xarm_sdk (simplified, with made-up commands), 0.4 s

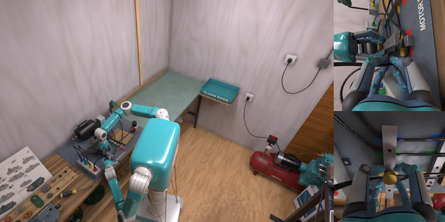R 471 -60 917, 1 1 -100, -90 -44 -1, 28, tips 0 -21 122, 21 0 122, 0 21 122, -21 0 122. L 422 9 920, 59 -73 -34, -74 -33 -59, 9, tips 0 11 123, 10 0 122, 0 -11 122, -12 0 123. Base. Camera -220 782 2226, 16 -74 -65, -97 -24 4
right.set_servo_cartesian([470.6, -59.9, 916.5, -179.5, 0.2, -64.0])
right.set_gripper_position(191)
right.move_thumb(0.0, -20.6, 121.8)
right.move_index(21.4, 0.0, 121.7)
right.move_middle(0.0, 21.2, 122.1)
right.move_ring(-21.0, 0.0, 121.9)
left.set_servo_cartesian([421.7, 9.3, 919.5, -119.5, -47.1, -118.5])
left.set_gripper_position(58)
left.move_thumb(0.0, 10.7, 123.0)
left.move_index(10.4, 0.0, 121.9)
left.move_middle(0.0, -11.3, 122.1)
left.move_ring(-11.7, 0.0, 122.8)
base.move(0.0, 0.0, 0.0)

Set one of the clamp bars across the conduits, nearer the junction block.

right.set_servo_cartesian([471.9, -58.0, 911.6, -179.3, 0.7, -63.6])
right.set_gripper_position(93)
right.move_thumb(0.0, -7.4, 115.2)
right.move_index(1.3, 0.0, 111.4)
right.move_middle(0.0, 0.1, 111.1)
right.move_ring(-0.2, 0.0, 111.7)
left.set_servo_cartesian([421.3, 9.2, 919.3, -119.6, -47.1, -118.5])
left.set_gripper_position(0)
left.move_thumb(0.0, 0.9, 117.5)
left.move_index(-3.2, 0.0, 114.9)
left.move_middle(0.0, 2.4, 114.9)
left.move_ring(3.4, 0.0, 115.1)
